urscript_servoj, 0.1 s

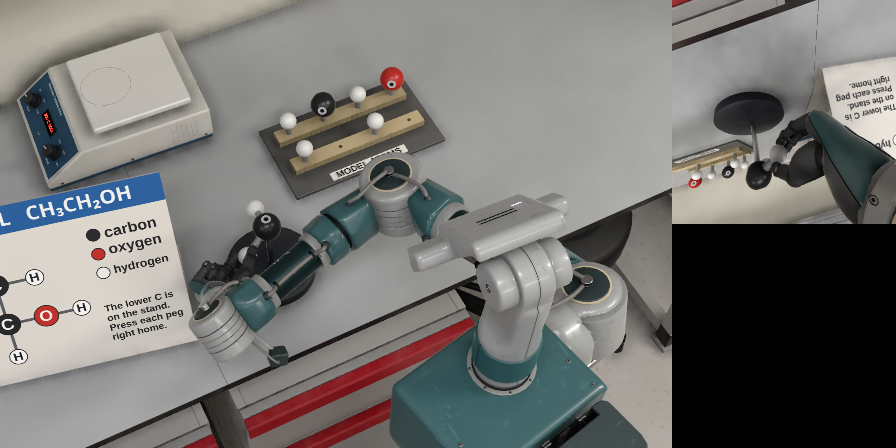R joints 78 -3 -97 90 31 -114 -19, 528 65 112, 56 -82 -11, 41 39 -82, 23, tips 15 25 125, 23 65 126, 5 62 126, -10 43 56, -22 41 51. Torso joints 742. Camera -275 477 1528, 45 -33 -83, -61 -79 -1
servoj([1.3552, -0.0508, -1.6936, 1.5772, 0.5473, -1.9901, -0.3285])
rq_move(193)
set_thumb([0.015, 0.025, 0.125])
set_index([0.023, 0.065, 0.126])
set_middle([0.005, 0.062, 0.126])
set_ring([-0.010, 0.043, 0.056])
set_little([-0.022, 0.041, 0.051])
set_torso([0.742])

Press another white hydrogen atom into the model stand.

servoj([1.3538, -0.0543, -1.6932, 1.5777, 0.5475, -1.9891, -0.3271])
rq_move(190)
set_thumb([0.015, 0.025, 0.124])
set_index([0.023, 0.067, 0.126])
set_middle([0.005, 0.064, 0.126])
set_ring([-0.010, 0.043, 0.055])
set_little([-0.021, 0.041, 0.052])
